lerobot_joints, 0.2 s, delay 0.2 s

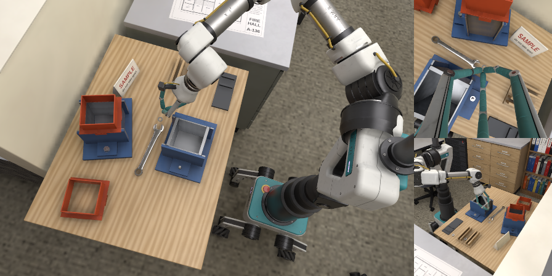R joints 114 39 -108 106 -100 65 -22, 611 -71 126, 41 10 -91, 5 -99 -9, 2, tips 0 -8 199, 6 4 199, -6 4 199. Torso joints 260. Base. Camera 421 319 987, 2 -37 -93, -95 -31 10
{"j1.pos": 113.7, "j2.pos": 39.1, "j3.pos": -107.7, "j4.pos": 105.8, "j5.pos": -100.2, "j6.pos": 65.0, "j7.pos": -21.5, "grip.pos": 1, "thumb_x.pos": 0.0, "thumb_y.pos": -7.8, "thumb_z.pos": 199.3, "index_x.pos": 6.4, "index_y.pos": 3.7, "index_z.pos": 199.2, "middle_x.pos": -6.2, "middle_y.pos": 3.7, "middle_z.pos": 199.1, "t1.pos": 260.3, "forward.pos": 0.0, "left.pos": 0.0, "turn_left.pos": 0.0}

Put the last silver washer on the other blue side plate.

{"j1.pos": 109.0, "j2.pos": 35.7, "j3.pos": -109.2, "j4.pos": 95.0, "j5.pos": -93.6, "j6.pos": 66.2, "j7.pos": -39.2, "grip.pos": 14, "thumb_x.pos": 0.0, "thumb_y.pos": -19.4, "thumb_z.pos": 199.4, "index_x.pos": 16.0, "index_y.pos": 9.1, "index_z.pos": 199.7, "middle_x.pos": -15.8, "middle_y.pos": 9.2, "middle_z.pos": 199.7, "t1.pos": 260.3, "forward.pos": 0.0, "left.pos": 0.2, "turn_left.pos": 0.0}
